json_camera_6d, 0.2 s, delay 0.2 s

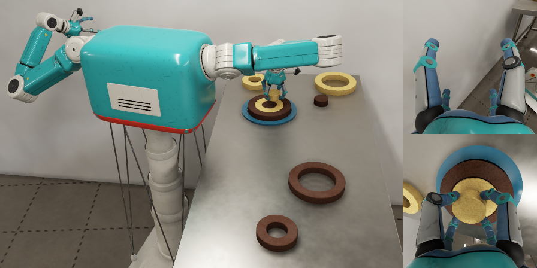R 297 -165 1741, 6 70 71, -67 55 -49, 53, tips 0 -32 123, 33 0 123, 0 34 123, -33 0 123. L -491 -438 1864, 59 6 80, 81 -1 -59, 126, tips 0 73 123, 73 0 123, 0 -73 123, -73 0 123. Base. Camera 962, -7 -82 -57
{"right": {"position": [0.297, -0.165, 1.741], "rotation": [0.739, 0.447, -0.505, -0.671, 0.555, -0.492], "gripper": 0.053, "thumb": [0.000, -0.032, 0.123], "index": [0.033, 0.000, 0.123], "middle": [0.000, 0.034, 0.123], "ring": [-0.033, 0.000, 0.123]}, "left": {"position": [-0.491, -0.438, 1.864], "rotation": [0.031, -0.998, 0.052, 0.806, -0.006, -0.592], "gripper": 0.126, "thumb": [0.000, 0.073, 0.123], "index": [0.073, 0.000, 0.123], "middle": [0.000, -0.073, 0.123], "ring": [-0.073, 0.000, 0.123]}, "base": [0.000, 0.000, 0.000]}

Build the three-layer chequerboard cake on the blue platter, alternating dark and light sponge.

{"right": {"position": [0.282, -0.152, 1.749], "rotation": [0.767, 0.426, -0.480, -0.640, 0.568, -0.517], "gripper": 0.038, "thumb": [0.000, -0.020, 0.119], "index": [0.016, 0.000, 0.117], "middle": [0.000, 0.017, 0.117], "ring": [-0.015, 0.000, 0.117]}, "left": {"position": [-0.490, -0.438, 1.864], "rotation": [0.030, -0.998, 0.052, 0.806, -0.006, -0.592], "gripper": 0.126, "thumb": [0.000, 0.073, 0.123], "index": [0.073, 0.000, 0.123], "middle": [0.000, -0.073, 0.123], "ring": [-0.073, 0.000, 0.123]}, "base": [0.000, 0.000, 0.000]}
